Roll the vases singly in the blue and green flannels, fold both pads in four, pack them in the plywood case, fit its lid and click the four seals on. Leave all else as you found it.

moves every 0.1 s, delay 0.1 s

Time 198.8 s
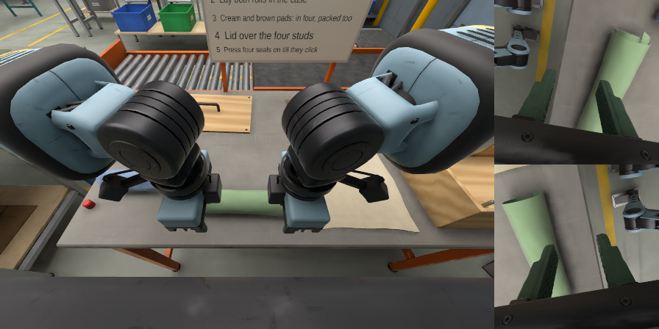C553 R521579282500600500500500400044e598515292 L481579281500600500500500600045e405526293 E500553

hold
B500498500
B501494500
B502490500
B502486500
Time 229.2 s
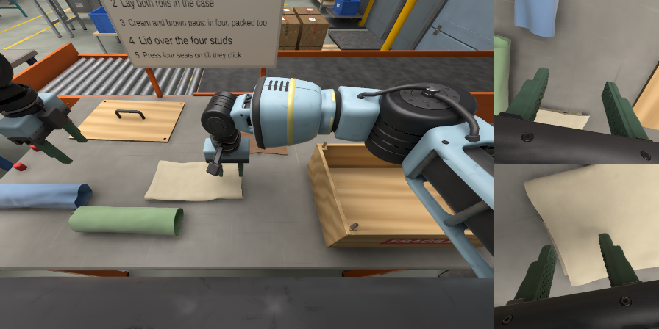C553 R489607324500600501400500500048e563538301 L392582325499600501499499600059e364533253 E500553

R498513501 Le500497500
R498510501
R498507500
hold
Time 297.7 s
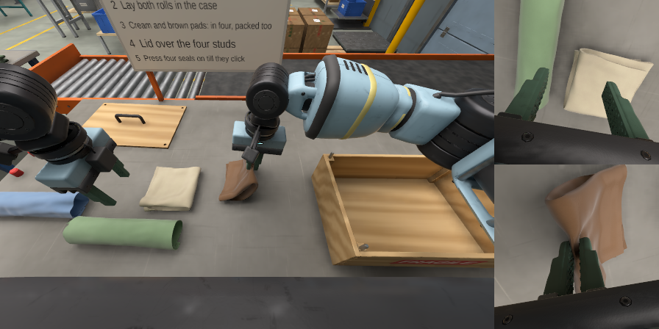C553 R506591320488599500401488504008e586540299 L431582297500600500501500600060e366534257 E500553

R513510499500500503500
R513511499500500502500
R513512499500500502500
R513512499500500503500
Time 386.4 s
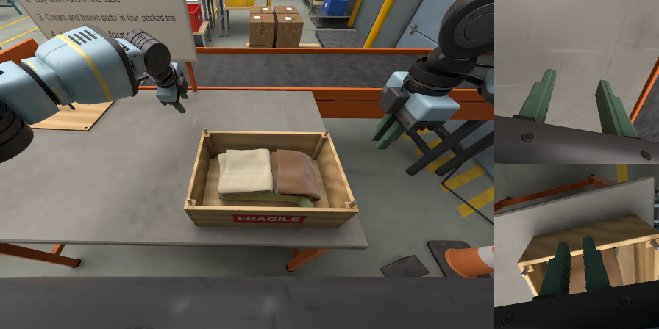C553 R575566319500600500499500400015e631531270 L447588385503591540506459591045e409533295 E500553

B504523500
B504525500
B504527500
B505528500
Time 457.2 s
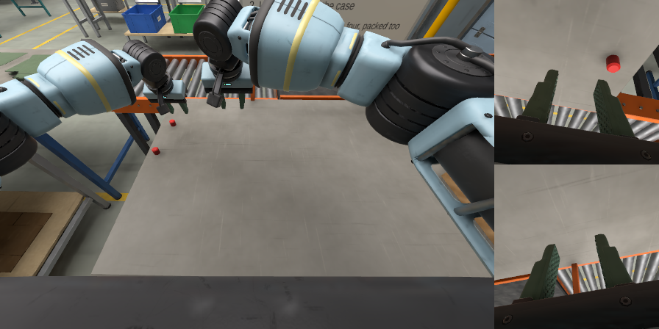C553 R491570359501593538400500501040e558527300 L443593383501593538400500502041e406539294 E500553

B502514500
B502513500
B502511500
B501509500
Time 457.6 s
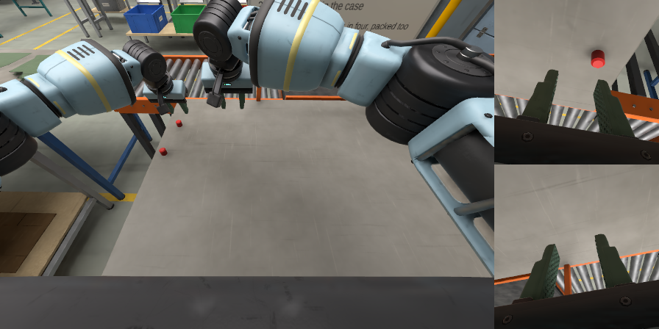C553 R491570359501593538400500501040e558527301 L443593383501593538400500502041e405539294 E500553

B501507500
B501505500
B500503500
hold
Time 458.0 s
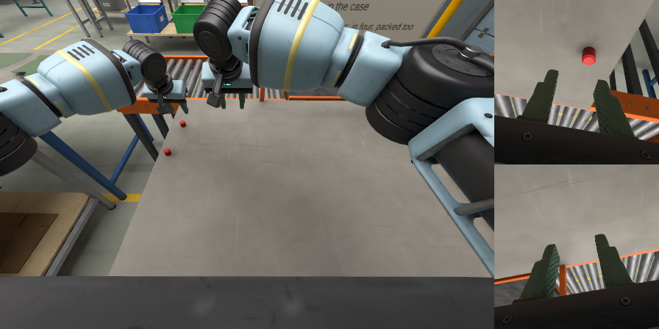C553 R491570359501593538400500501040e558527301 L443593383501593538400500502041e406539294 E500553

hold
hold
hold
hold
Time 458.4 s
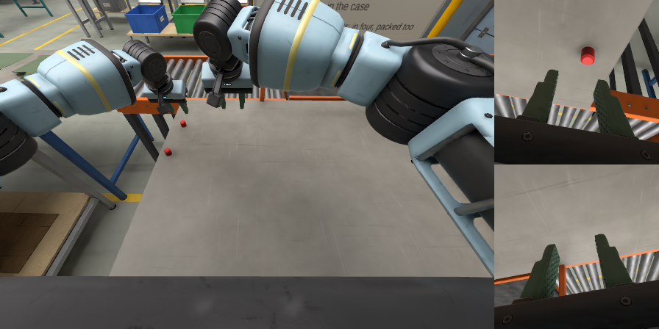C553 R491570359501593538400500501040e558527301 L443593383500593538400500502041e406539294 E500553

hold
hold
L499504501
L498508503
L496513504
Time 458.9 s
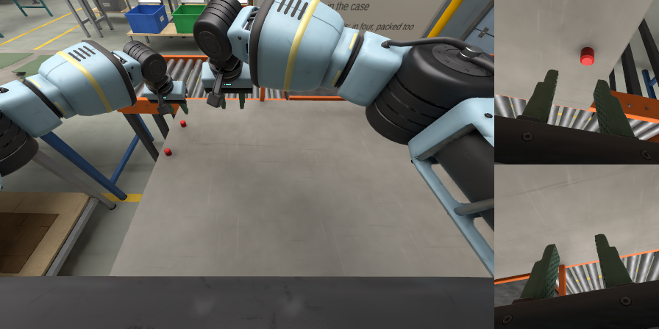C553 R491570359501593538400500501040e558527301 L442595383500593538400500502041e406540294 E500553

L495516505
L495518506
L495517506500500500497
L495515505
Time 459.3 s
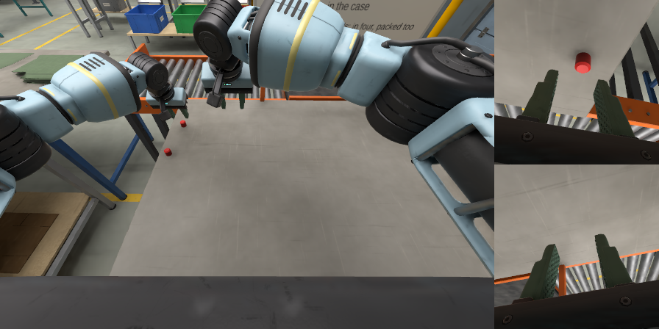C553 R491570359501593538400500501040e558527301 L440601386501593538400500502041e408543295 E500553

L496512504
L497509503
L498507502
hold
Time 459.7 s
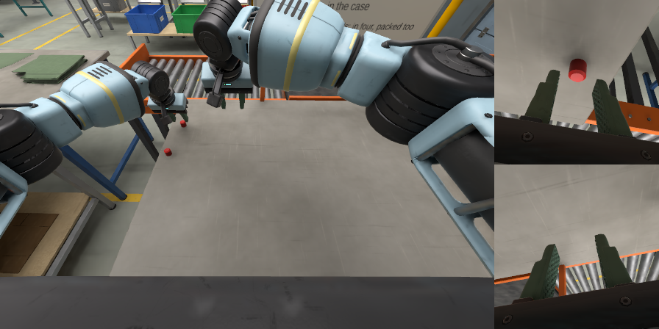C553 R491570359501593538400500501040e558527301 L439606387501593538400500502038e410546295 E500553

hold
hold
L500502501
L500504502
L500507503
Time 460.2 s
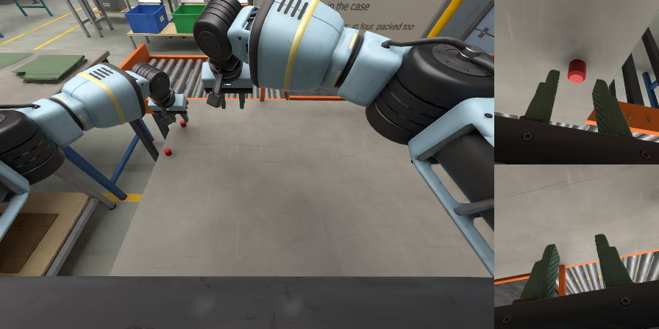C553 R491570359501593538400500501040e558527301 L438607387501593538400500502038e411546295 E500553

L500508503500500500497
L500509503
L499509504
L500508503
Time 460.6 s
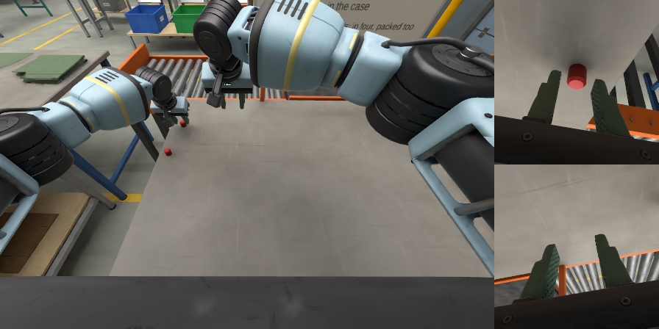C553 R491570359501593538400500501040e558527301 L438611389501593538400500502035e414549296 E500553

L501506503
L500504502
L500503501
hold
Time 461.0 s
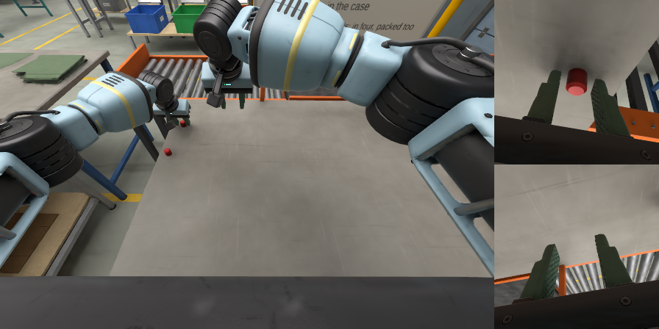C553 R491570359501593538400500501040e558527301 L439613390501593538400500502035e416550297 E500553

L500501500
L500500500500500500491
hold
hold
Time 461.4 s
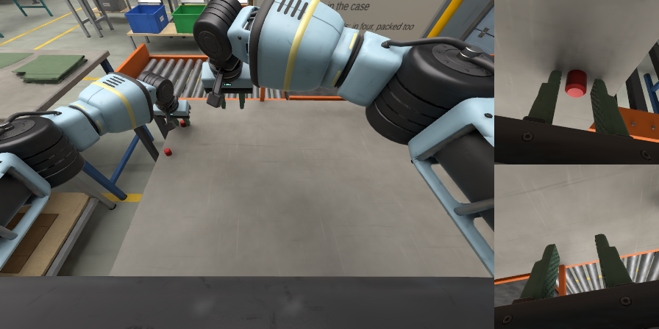C553 R491570359501593538400500501040e558527301 L438613390501593538400500502026e416550297 E500553

hold
L500500500500500500474
hold
hold
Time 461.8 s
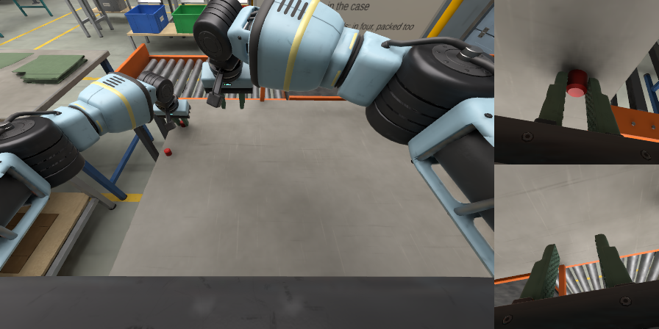C553 R491570359501593538400500501040e558527301 L438613390501593538400500502021e416550297 E500553

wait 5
R500503500 L500493499
R500506500 L500484498
R500509500 L500474495e488484499
R499511500 L500469492e484481497
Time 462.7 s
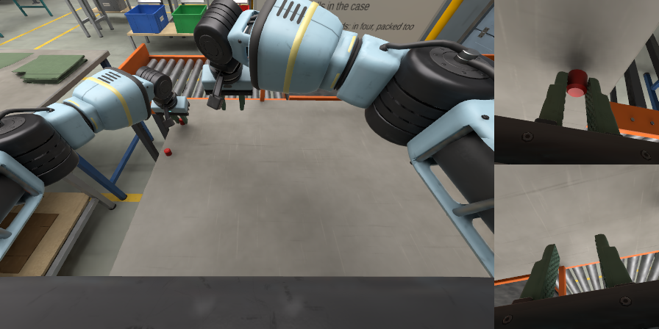C553 R491572359501593538400500501040e558527301 L439609389501593538400500502021e414549296 E500553

R499512500 L500469490e483483496
R499512500 L499474488e483486495
R500512501 L499474486
R500512501 L499475483
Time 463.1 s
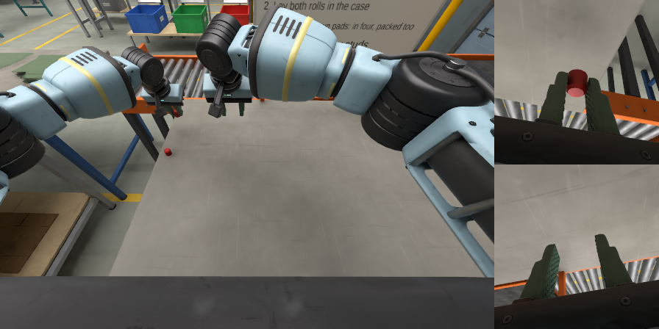C553 R491577359501593538400500501040e558530301 L438596385500593538400500502021e407541294 E500553

R500512500 L499476480
R499512500 L499477477
R499512500 L499478475
R499513500 L499479473
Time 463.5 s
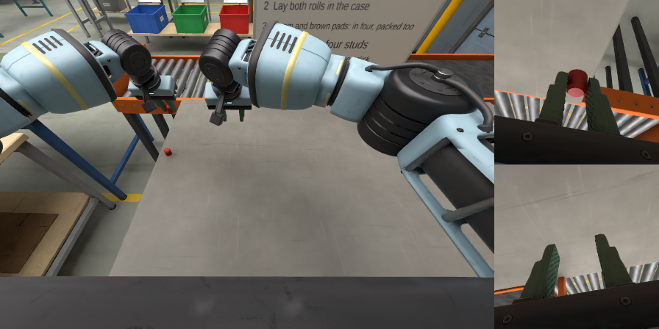C553 R491582359501593538400500502040e558533301 L438585375500592538400500502021e398536290 E500553

R500512501 L499481471e480488486
R500512501 L499482468
R500512500 L499483466
R499512500 L498485464
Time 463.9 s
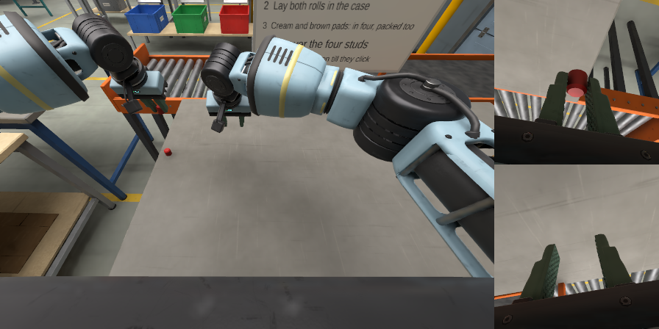C553 R491588360501593538400500502040e558536301 L437577361500592538400500502021e388531283 E500553

R499510500 L498489467499499499500
R499508500 L499492472
R500507500 L499494478
R500505500 L499496484
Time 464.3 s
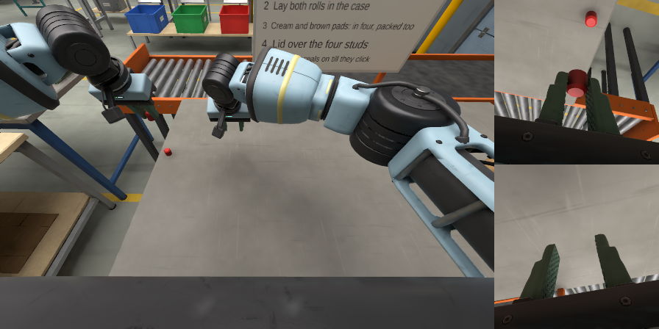C553 R490592360501593538400500502040e558539301 L437572347501593538400500501021e379530275 E500553

L500499492e497495496
Le500495499
hold
L500501500
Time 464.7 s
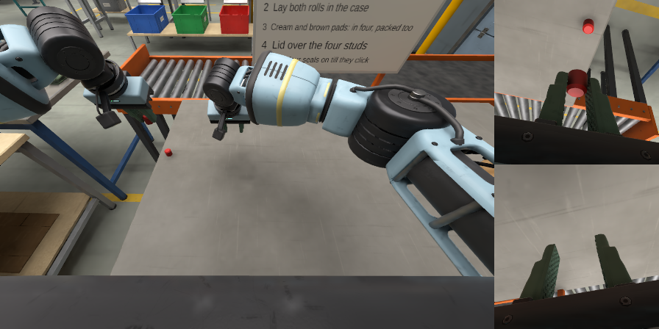C553 R490594360501593538400500502040e557540301 L437572345501593537400500501021e379529274 E500553

hold
hold
B500501500
B499504500
B498509500
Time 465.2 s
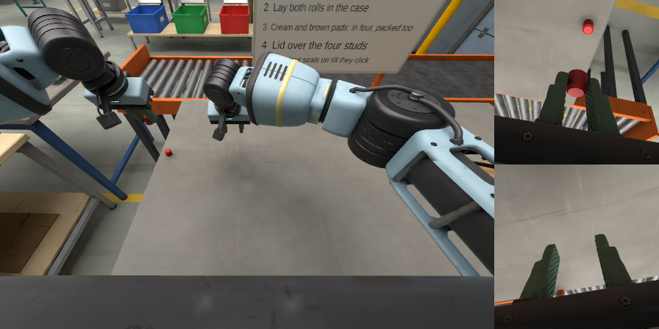C553 R490594360501593538400500502040e557540301 L436572345501593537400500501021e379529274 E500553

R499500500 B497515499
B495520499
B494523499
B494527499
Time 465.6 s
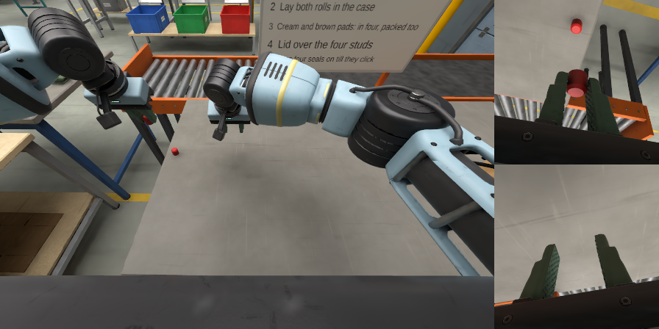C553 R490594360501593538400500501040e559540301 L437572345501593537400500501021e380529274 E500553

B493530499
B493533499
B492534499
R500500500 B492536499
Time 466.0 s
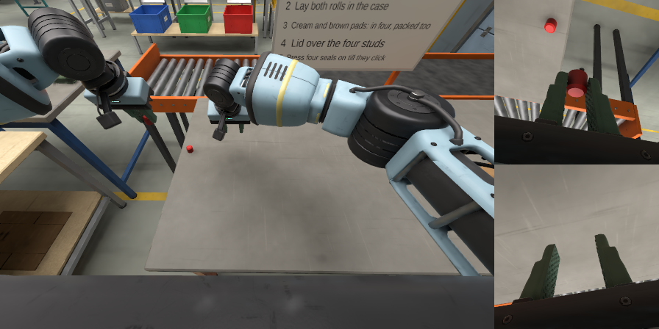C553 R490594360501593538400500502040e559540302 L437572345501593537400500501021e380529275 E500553

B492536499
B492536499
B492535498
B492535498
